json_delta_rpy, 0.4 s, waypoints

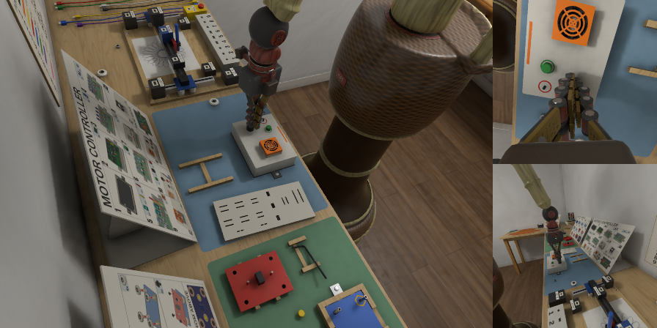R 522 119 78, 1 1 -100, 93 37 1, 0. Base. Camera 775 703 755, -24 -54 -81, -96 27 10

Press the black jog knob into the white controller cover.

{"arm": {"position": {"x": -4.0, "y": -0.8, "z": -12.9}, "rotation": {"roll": -0.3, "pitch": -0.1, "yaw": 0.0}}, "base": {"forward": 0.0, "left": -0.1, "turn_left": 0.0}}
